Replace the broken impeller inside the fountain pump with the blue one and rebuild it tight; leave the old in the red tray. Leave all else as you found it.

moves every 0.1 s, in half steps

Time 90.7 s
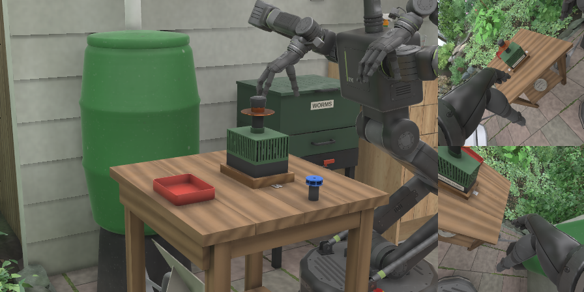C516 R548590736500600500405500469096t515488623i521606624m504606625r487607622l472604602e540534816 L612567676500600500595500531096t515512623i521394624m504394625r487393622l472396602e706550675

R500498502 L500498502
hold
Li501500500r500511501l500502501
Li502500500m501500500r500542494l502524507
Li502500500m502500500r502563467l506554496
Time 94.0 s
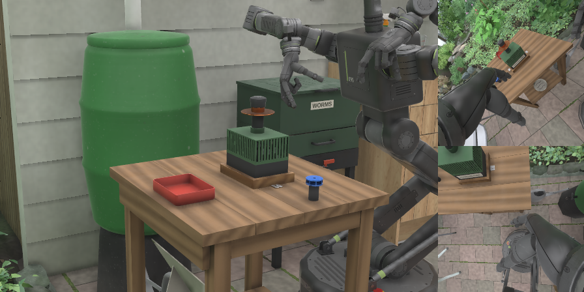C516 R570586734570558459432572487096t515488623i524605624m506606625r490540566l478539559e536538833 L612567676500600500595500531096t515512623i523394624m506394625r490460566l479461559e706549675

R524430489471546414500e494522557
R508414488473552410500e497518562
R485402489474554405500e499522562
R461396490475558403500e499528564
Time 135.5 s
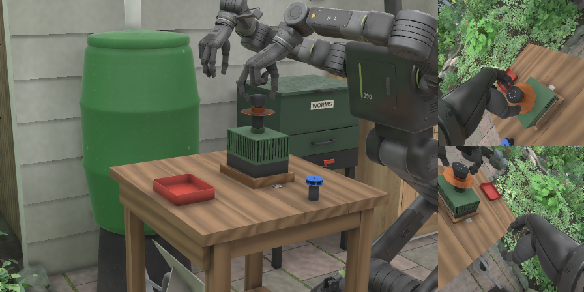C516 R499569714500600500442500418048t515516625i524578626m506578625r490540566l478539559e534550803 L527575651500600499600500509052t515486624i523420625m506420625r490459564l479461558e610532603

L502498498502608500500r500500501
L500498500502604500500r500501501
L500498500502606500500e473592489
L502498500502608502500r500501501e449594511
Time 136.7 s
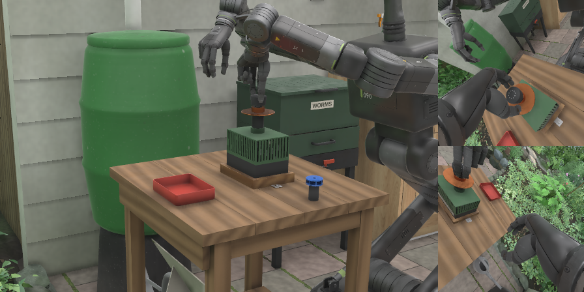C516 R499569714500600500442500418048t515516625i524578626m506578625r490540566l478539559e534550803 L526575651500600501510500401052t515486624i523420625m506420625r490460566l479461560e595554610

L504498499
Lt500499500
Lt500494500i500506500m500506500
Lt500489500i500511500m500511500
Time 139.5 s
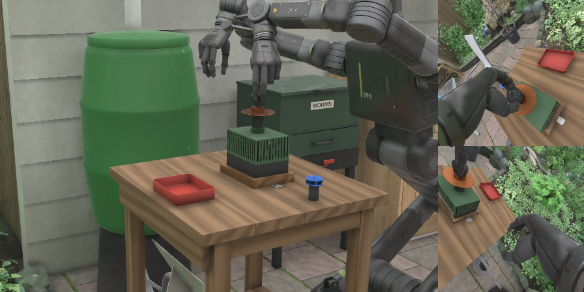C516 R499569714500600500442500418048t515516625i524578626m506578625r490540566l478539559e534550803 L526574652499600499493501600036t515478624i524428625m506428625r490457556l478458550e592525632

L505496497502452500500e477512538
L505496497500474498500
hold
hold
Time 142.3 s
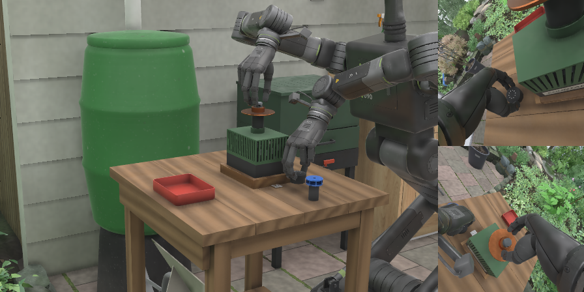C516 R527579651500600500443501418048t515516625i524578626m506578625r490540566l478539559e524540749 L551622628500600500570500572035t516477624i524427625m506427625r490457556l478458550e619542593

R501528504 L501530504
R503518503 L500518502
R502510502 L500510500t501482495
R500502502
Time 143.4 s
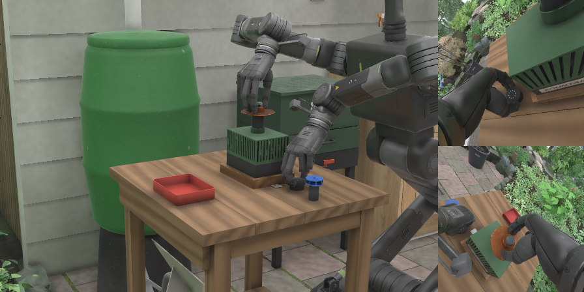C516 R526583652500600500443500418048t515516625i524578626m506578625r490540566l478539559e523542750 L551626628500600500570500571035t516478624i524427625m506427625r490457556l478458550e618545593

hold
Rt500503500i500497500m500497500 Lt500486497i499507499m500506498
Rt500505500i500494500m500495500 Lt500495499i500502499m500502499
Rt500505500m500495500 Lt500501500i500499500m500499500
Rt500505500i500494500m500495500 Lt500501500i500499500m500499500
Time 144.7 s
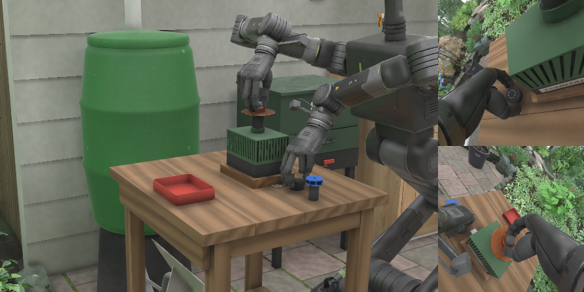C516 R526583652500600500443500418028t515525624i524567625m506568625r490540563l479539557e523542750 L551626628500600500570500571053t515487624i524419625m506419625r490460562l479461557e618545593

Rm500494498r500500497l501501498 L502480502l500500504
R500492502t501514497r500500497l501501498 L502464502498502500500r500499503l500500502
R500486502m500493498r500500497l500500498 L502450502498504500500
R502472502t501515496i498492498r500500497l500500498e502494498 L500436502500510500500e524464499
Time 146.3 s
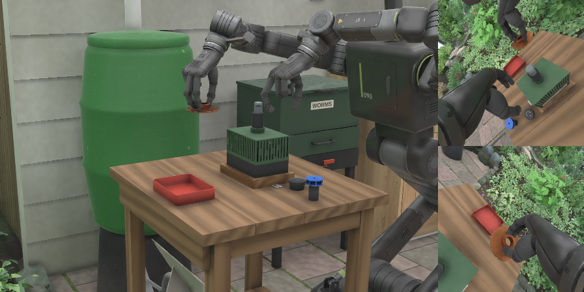C516 R487582649500600500431501428027t515525624i524567625m506568625r490542556l478542551e523546744 L540579639500600499596500527054t515487624i524419625m506419625r490460566l478461559e627526596

R411566496500516502500 L443458557500528500500
R420576497498516502500 L442472562500526500500e443492539
R430582497498514502500 L445484557500520502500
R442592498498512502500 L462508541500514502500
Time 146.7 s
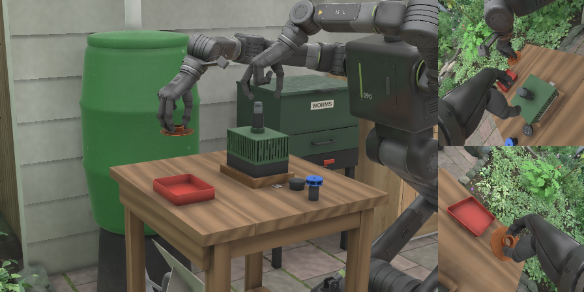C516 R471598649500600500424500435027t515525624i523567625m506568625r490542556l478542551e523554737 L528574650500600499599500511054t515487624i524419625m506419625r490460566l478461559e617524603

R456596497498512500500 L480530523
R471600498500512500500e508550472 L495552507
R485596497500510502500e507544476 L500556502
R496580499500508502500 L504548499
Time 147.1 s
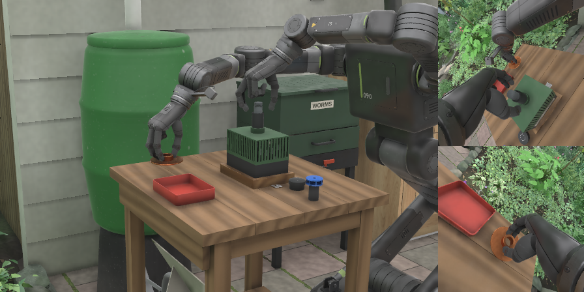C516 R465618648500600501420500441027t515525624i523567625m506568625r490542556l478542551e524564732 L526584652500600500600500509054t515487624i524419625m506419625r490460566l478461559e612528604

R500564500 L502532502
R502540502 L502518502
R502526502 L502510502
R502514502
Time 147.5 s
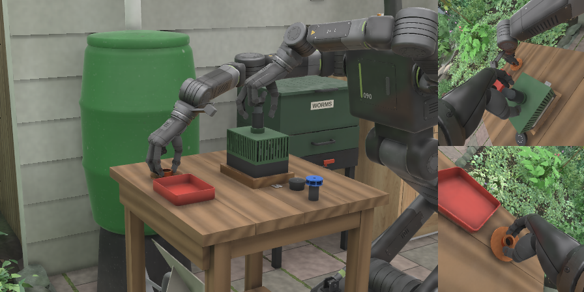C516 R465626648500600500419500442027t515525624i523567625m506568625r490542556l478542551e525569731 L526588652500600500600500510054t515487624i524419625m506419625r490460566l478461559e612530603

R502506502
hold
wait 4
R504496501 L500498502
hold
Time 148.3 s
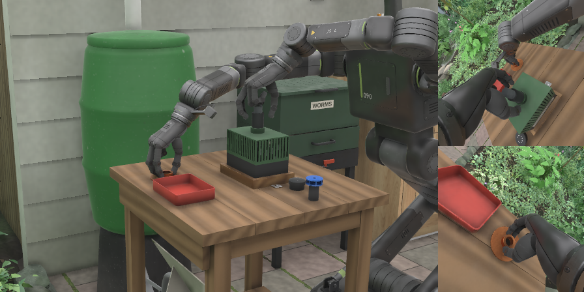C516 R465628648500600500419500442027t515525624i523567625m506568625r490542556l478542551e525570730 L526588652500600500600500510054t515487624i524419625m506419625r490460566l478461559e612530603

L501498504500502500500
L502498502
hold
Rt501519495i499490497m500490496r500501500
Rt500510498i500495499m500495498 Lt500495500i500505500m500505500
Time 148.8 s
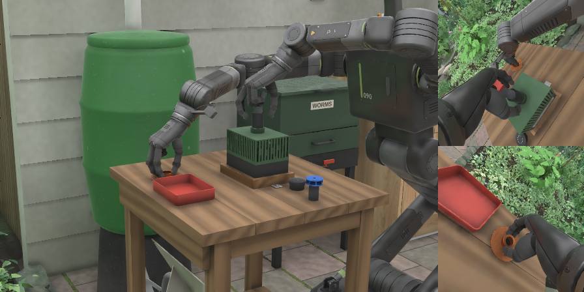C516 R465628648500600500419500442027t515525624i524567625m506568625r490542556l478542551e525570730 L526588652500600500600500509054t515487624i524419625m506419625r490460566l478461559e612531603

Rt500500499i499500500m500500501r500499500
Rt500499500i499501500m500501500r500499500 Lt500495500i500505500m500505500
Rt500499500i500502500m500502500 Lt500496500i500505500m500505500
Rt500499500i500502500m500502499 Lt500497500i500505500m500505500
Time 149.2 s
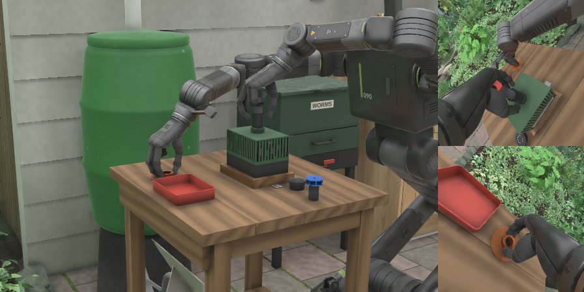C516 R465628648500600500419500442031t515522624i523568626m506569626r490542556l478542551e525570730 L526588652500600500600500509042t515482624i524425625m506425625r490460566l478461559e612531603

R502498502500502500500t500498500i500503500m500503500 Lt500497500i500504500m500505500
Rt500492500i500509500m500508500r500500503l500498502 Lt500497500i500504500m500504500
Rt500493500i500509500m500508500r500499504l501497503 Lt500496500i500504500m500504500
Rr500497504l501498505 Li500504500m500504500
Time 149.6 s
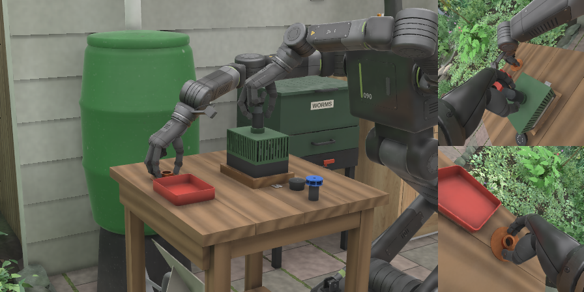C516 R465628648500600500418500442042t515518624i524575626m506575625r490541558l478540552e525570730 L526588652500600500600500509033t515479624i524430625m506430625r490460566l478461559e612531603

Rr500499505 Lt500496500i500504500m500504500
Rr500500504l500499503 Lt500496500i500504500m500505500
Rr500501503l500500502 Lt500501500i500504500m500499500
Rr500500502l500500502 Lt500497500i499501500m500501500
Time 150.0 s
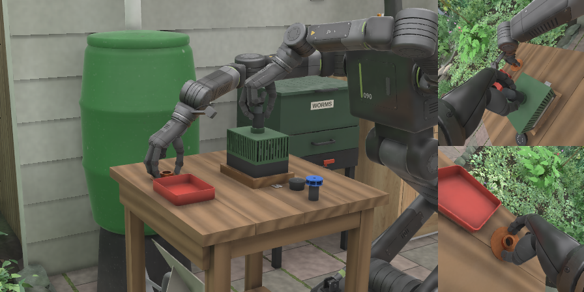C516 R465628648500600500418500442049t515515624i523579626m506579625r490540564l479538557e525570730 L526588652500600500600500509027t515477624i524435625m506434626r490460566l478461559e612531603

Rr500500502 Lt501489498i499504499m500505498r500500498l500500499
Rl500500502 Lt502482496i499507498m500509497r500500497l501500497
Lt501486496i499506498m500507497
R502494502 Lt501486496i499507498m499508497r500500497l501499497
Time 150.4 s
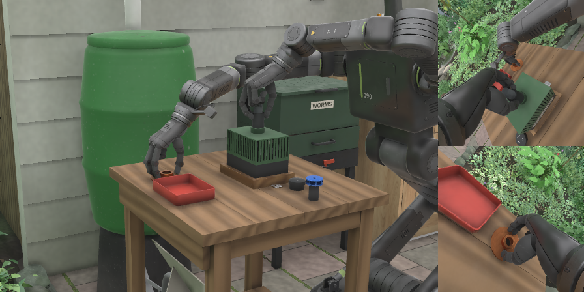C516 R465628648500600500418500442049t515515624i523579626m506579625r490540566l478539560e525570730 L526588652500600500600500509025t515474624i524435625m507434625r490460563l479461557e612531603

R502492502 Lr500500497
R502486502 L502494502t501485496i499507498r500500497l500500498
R502482502 L502490502i499508498m500508497r500500497l500500498
R502474502 L502478502m500509497l500500498
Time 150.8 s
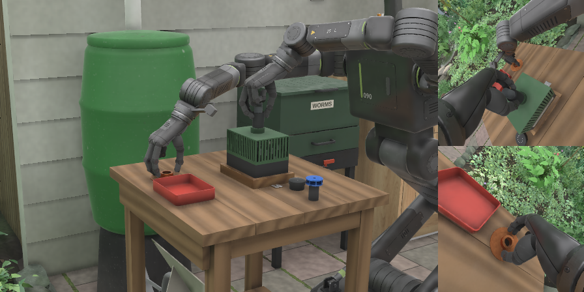C516 R465626648500600500418500442049t515515624i523579626m506579625r490540566l478539560e525569731 L526588652500600500600500509024t515474624i524435625m506434625r490460560l479460555e612530603

R502470502 L502464502t501484496r500499497l500499498
R504464501498498500500 L502448502l500499498e506478509
R509460502500496500500 L502436502t501483496e507472513
R515456503500496500500 L502430502r499499499l500499499
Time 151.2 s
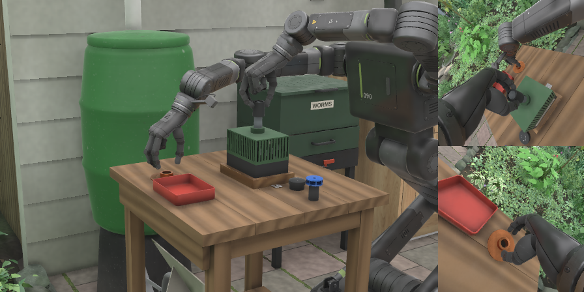C516 R465620648500600500419500441049t515515624i523579626m506579625r490540566l478539560e524566732 L526579652500600500600500509024t515474624i524435625m506434625r491459557l478459552e613526605

R523454501500496500500 L502430502i498508498
R527456502500496500500e497472517 L509440496t501482495m500510497r499499499
R529456504500496500500 L523456491i499509498r500498499
R532460505500494500500 L545482480i499509497
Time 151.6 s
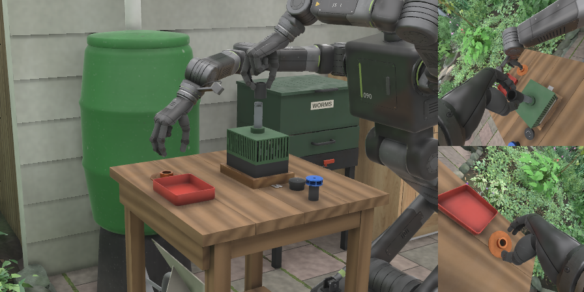C516 R470611649500600500421500439049t515515624i523579626m506579625r490540566l478539560e523561736 L528567651500600500600500509024t515474624i524435625m507434626r490458556l478458551e616523605

R535464503500494500500 L569512469t501481495m499510496
R535464503500494500500 L585538459t501480494
R537464502500494500500 L591554458i499509497e579526446
R542460503500492500500 L589564458
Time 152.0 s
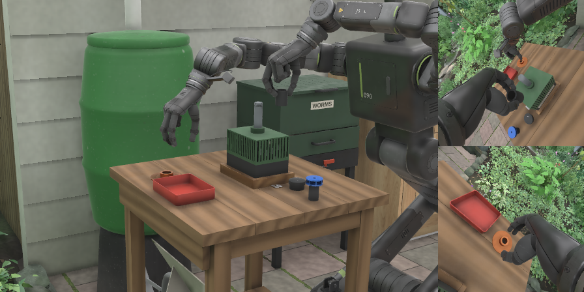C516 R477605649499600500423499436049t515515624i523579626m506579625r490540566l478539560e522557740 L543573644499600500600501509024t515474624i524436625m506435626r490457556l478458551e629526596

R552454505500492500500 L586570461
R564442505500488500500 L580574464
R579434508500486500500e501460524 L577582467
R591430507500484498500e503456524 L569588471
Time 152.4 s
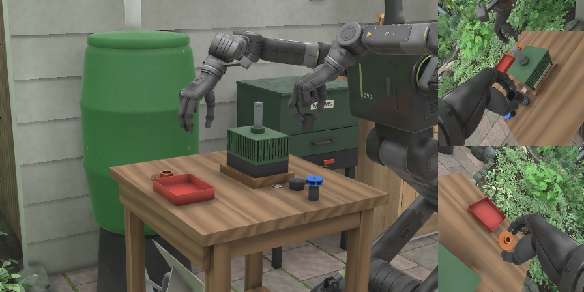C516 R489594650499600500428499430049t515515624i523579626m506579625r490540566l478539560e522552745 L559588637499600500600501509024t514474624i524436625m506434626r490457556l478458551e644535587

R596430508502484498500 L562594475
R598434508502482498500 L549600479e541554479
R598434508500484500500 L535604484e523550485
R598440510500486500500 L523594491
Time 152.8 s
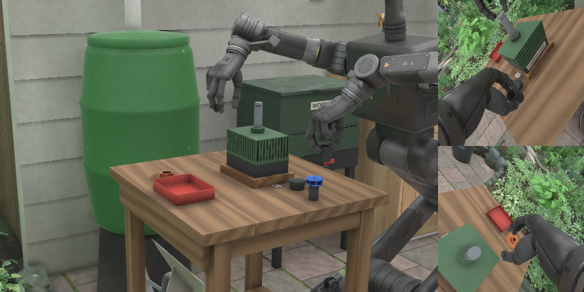C516 R508581651499600500437499423049t515515624i523579626m506579625r490540566l478539560e523543749 L569608632499600500600501509024t514474624i524436625m506434626r490457556l478458551e653546583

R596450510500488500500 L512580497
R583464507500490498500 L502556500
R565484507502492498500 L500538502
R542510505 L500522502
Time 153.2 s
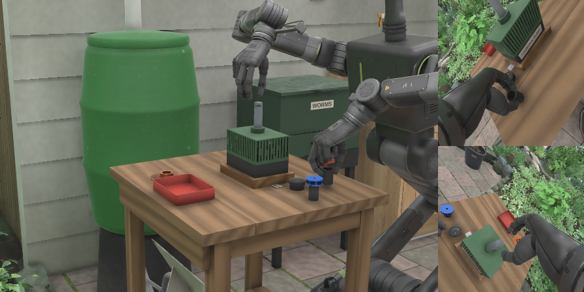C516 R524574652499600500442499418049t515515624i523579626m506579625r490540566l478539560e524539749 L570621631500600500600500509024t514474624i524436625m506434626r490457556l478458551e652553581

R521540504 L500512502
R507562503e493522504
R498568502 L500500502
R498564502498500500500 L500498502
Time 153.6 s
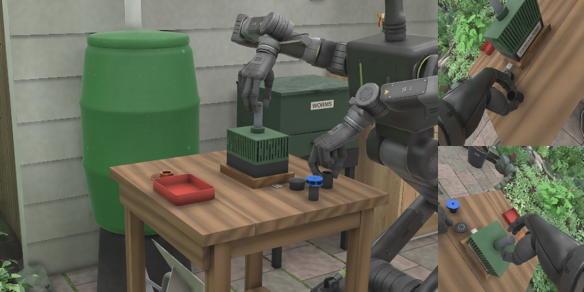C516 R527584652500600500443500418049t515515624i523579626m506579625r490540566l478539560e523542750 L570623631500600500600500509024t514474624i524436625m506435625r490457556l478458551e651554581

R501562504
R501550504
R500534502 Lt503480494m500511496
R500520502
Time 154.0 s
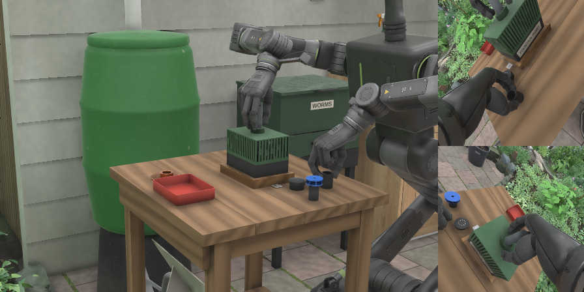C516 R527594652500600500443500418049t515515624i523579626m506579625r490540566l478539560e522548750 L570623631500600500600500509024t514474624i524436625m506435625r490457556l478458551e651554581

R500512502
hold
hold
R500498502
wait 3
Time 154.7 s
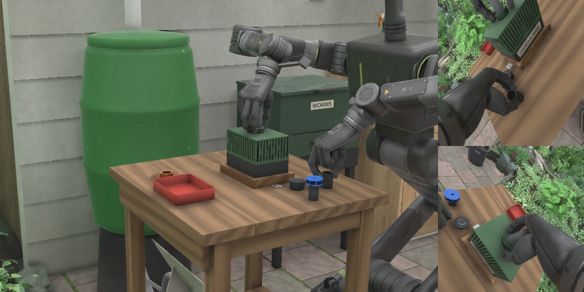C516 R527597652500600500443500418049t515515624i523579626m506579625r490540566l478539560e521549750 L570623631500600500600500509024t515474624i524436625m506435625r490457556l478458551e651554581

hold
L501498504
R501498504
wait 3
Rt500503500i500497500m500497500 Lt501485496i498507498m500508497
R500498502t500505500i500495500m500495500 Lt500495499i499502499m500503499
Ri500495500m500495500 Lt500501500i500499500m500499500
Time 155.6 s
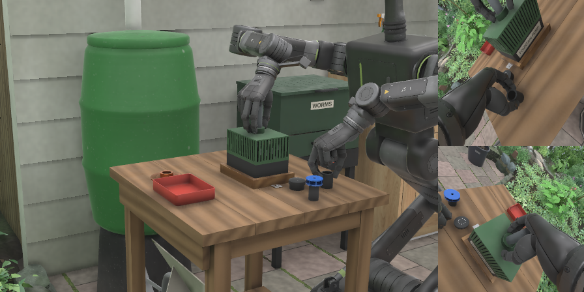C516 R527597652500600500443500418046t515516624i523577626m506577625r490540566l478539560e521549750 L570623631500600500600500509024t515475624i524436625m506435625r490457556l478458551e651554581

Rt500504500i500494500m500495500 Lt500501500i501499500m500499500
Rt500503500i500494500m500495500 Lt500501500i501498500m500498500
Rt500503500i500494500m500495500 Lt500502500i500498500m500498500
Rt500503501i500499500m500500499 L500498502t500505500i500494500m500493500r500501501l500501501
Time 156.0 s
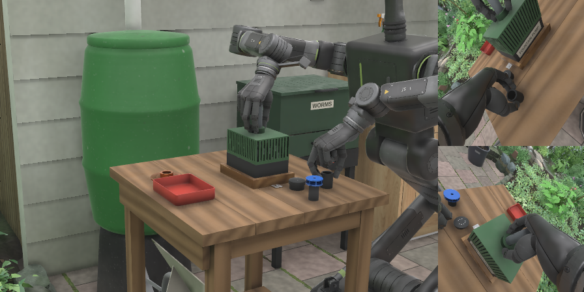C516 R526597652500600500443500418034t515521624i524571626m506571626r490540566l478539560e521549750 L570623631500600500600500509029t515477624i525433625m506432626r490457556l478458551e651554581

Rt500503501m500501500 Lt500506500i499492500m500492500r500501502l500500503
Rt500504500 Lt500503500r500502506l501502505
Rt500506499 Lt500501500m500498500r500501504l500501503
Ri500495499m500498499 Lr500503504l501502504
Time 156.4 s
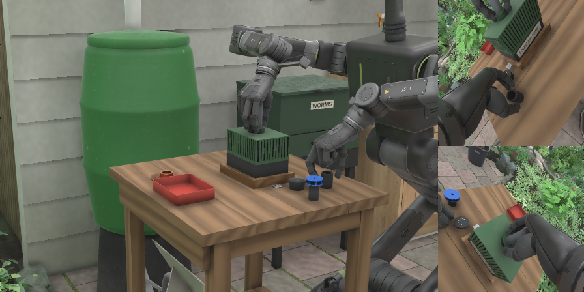C516 R527597652500600500443500418033t515524625i524572626m506572626r490540566l478539560e521549750 L570623631500600500600500509042t515482624i524425625m506424626r490459561l478460555e651554581

Rt500509498i499492498m500495498r500500498l501501498 Lr500502504
Rt501514497i499490498m500492498r500500497 Ll501501503
Rt501515496r500500497l501501497 L500498502
Rt501516496i499491498r500500497 Lr500499501
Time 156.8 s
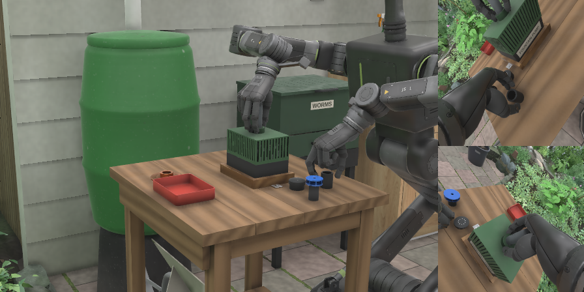C516 R527597652500600500443500418030t515525624i524570626m506570625r490540563l479540557e521549750 L570623631500600500600500509042t515482624i524425625m506424626r490461565l479461559e651554581

Rr500500497l500500498 L500496502r500499501
Ri499491498m500493498r500500497l500500498 L500492502r500499501
R500494502t502516496r500500497l500500498 L500490502
R500486502t502517496r500500497l500501498 L500488502
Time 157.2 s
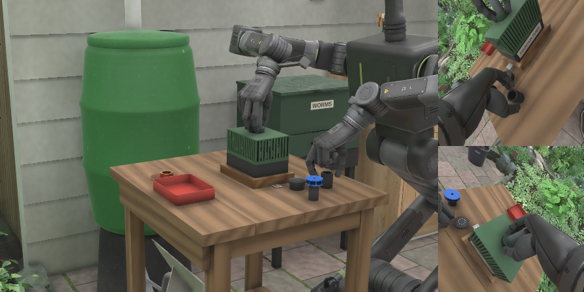C516 R527597652500600500443500418030t515525624i524569626m507570625r490540560l479540555e521549750 L570622631500600500600500509042t515482624i524425625m506424626r490460566l479461559e651554581

R502470502t502517495m499492497l500501498 L500486502
R502454502i498490497r500501498l500501498 L500480502
R500440502t502518495l500501498e507470496 L503478503
R500432502t501520494i498489497m500491497e510462500 L501474504e500482502
